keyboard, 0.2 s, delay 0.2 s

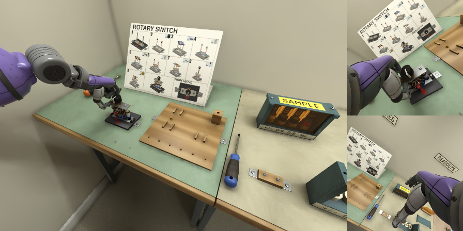R 189 -31 170, 0 100 0, 42 0 91, 96, tips 15 -12 123, 21 106 124, 4 106 125, -13 107 122. L -225 328 427, 2 100 4, -43 5 -90, 9, tips 17 -30 106, 18 -65 108, 6 -44 74, -10 -40 66. Base. Head 25 42. Camera 394, 0 67 74, 100 0 0

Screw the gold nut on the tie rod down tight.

L> x1 index -1 -2 1
